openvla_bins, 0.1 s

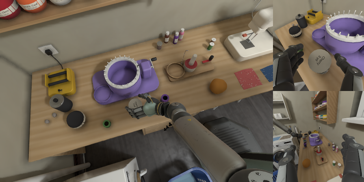R 736 -357 496, -99 3 14, 3 -92 39, 126, tips 0 -75 145, 23 74 147, 0 74 147, -23 74 147. L -6 66 706, -72 -8 68, 52 -71 47, 87, tips 0 55 145, 23 -50 147, 0 -50 147, -23 -52 147. Camera 834, -7 -39 -92

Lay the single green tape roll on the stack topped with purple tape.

128 128 128 128 128 128 255 128 128 128 128 128 128 128 128 128 128 128 128 115 129 122 126 129 126 181 128 127 128 128 128 128 128 128 128 128 128 128
